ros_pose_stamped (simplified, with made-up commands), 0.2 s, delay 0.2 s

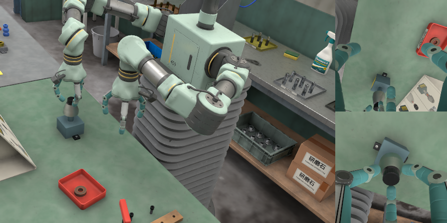R 513 -72 147, 0 0 -100, 3 -100 0, 42, tips 0 -29 147, 25 14 146, -25 15 146. L 437 165 206, 0 0 -100, 50 87 0, 110, tips 0 63 147, 54 -32 147, -54 -31 147. Base. Camera 942 969 874, -54 -64 -54, -82 55 18
right_pose: {position: {x: 0.5129, y: -0.0721, z: 0.1467}, orientation: {x: 1.000, y: 0.014, z: 0.000, w: 0.000}}
right_gripper: {position: 0.0416}
right_thumb: {thumb_x: 0.0000, thumb_y: -0.0288, thumb_z: 0.1466}
right_index: {index_x: 0.0251, index_y: 0.0143, index_z: 0.1462}
right_middle: {middle_x: -0.0247, middle_y: 0.0147, middle_z: 0.1464}
left_pose: {position: {x: 0.4374, y: 0.1654, z: 0.2057}, orientation: {x: -0.258, y: -0.966, z: 0.002, w: 0.001}}
left_gripper: {position: 0.1096}
left_thumb: {thumb_x: 0.0000, thumb_y: 0.0626, thumb_z: 0.1467}
left_index: {index_x: 0.0545, index_y: -0.0315, index_z: 0.1468}
left_middle: {middle_x: -0.0544, middle_y: -0.0315, middle_z: 0.1466}
base: {forward: 0.0000, left: 0.0000, turn_left: 0.000}

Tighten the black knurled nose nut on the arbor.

right_pose: {position: {x: 0.5134, y: -0.0723, z: 0.1469}, orientation: {x: 0.856, y: 0.516, z: -0.001, w: 0.001}}
right_gripper: {position: 0.0418}
right_thumb: {thumb_x: 0.0000, thumb_y: -0.0282, thumb_z: 0.1463}
right_index: {index_x: 0.0249, index_y: 0.0141, index_z: 0.1461}
right_middle: {middle_x: -0.0243, middle_y: 0.0151, middle_z: 0.1458}
left_pose: {position: {x: 0.4374, y: 0.1653, z: 0.2057}, orientation: {x: -0.258, y: -0.966, z: 0.002, w: 0.001}}
left_gripper: {position: 0.1100}
left_thumb: {thumb_x: 0.0000, thumb_y: 0.0626, thumb_z: 0.1465}
left_index: {index_x: 0.0540, index_y: -0.0319, index_z: 0.1466}
left_middle: {middle_x: -0.0543, middle_y: -0.0320, middle_z: 0.1462}
base: {forward: -0.0001, left: 0.0001, turn_left: 0.000}
